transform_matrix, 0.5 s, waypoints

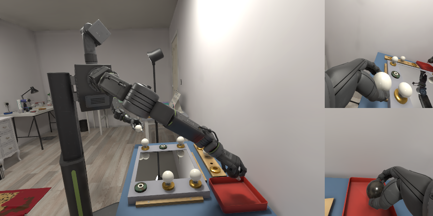R 476 -605 109, 29 6 -96, 49 -87 9, 43, tips 12 12 105, 20 68 105, 6 68 105, -8 36 47, -18 35 43. L 314 50 147, -1 -82 -58, -100 1 0, 43, tips 12 -11 105, 20 -66 105, 5 -66 105, -8 -36 47, -18 -35 43. Base. Camera -45 -953 506, 48 85 -20, 87 -50 -4
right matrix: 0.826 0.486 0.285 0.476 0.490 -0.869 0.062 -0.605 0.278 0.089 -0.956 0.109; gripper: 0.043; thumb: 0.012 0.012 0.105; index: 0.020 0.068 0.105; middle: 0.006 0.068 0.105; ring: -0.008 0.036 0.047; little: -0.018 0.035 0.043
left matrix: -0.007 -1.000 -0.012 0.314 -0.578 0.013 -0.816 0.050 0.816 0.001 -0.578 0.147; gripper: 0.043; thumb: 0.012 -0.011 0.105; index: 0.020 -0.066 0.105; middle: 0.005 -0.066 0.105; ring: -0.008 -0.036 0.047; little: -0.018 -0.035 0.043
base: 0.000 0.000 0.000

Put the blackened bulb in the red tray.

right matrix: 0.811 0.165 0.561 0.498 0.139 -0.986 0.089 -0.614 0.568 0.006 -0.823 0.084; gripper: 0.028; thumb: 0.014 0.030 0.101; index: 0.019 0.058 0.104; middle: 0.005 0.058 0.103; little: -0.018 0.035 0.042
left matrix: -0.007 -1.000 -0.012 0.314 -0.577 0.014 -0.817 0.050 0.817 0.001 -0.577 0.147; gripper: 0.028; thumb: 0.014 -0.030 0.102; index: 0.019 -0.056 0.104; middle: 0.005 -0.056 0.103; ring: -0.009 -0.036 0.047; little: -0.018 -0.034 0.043
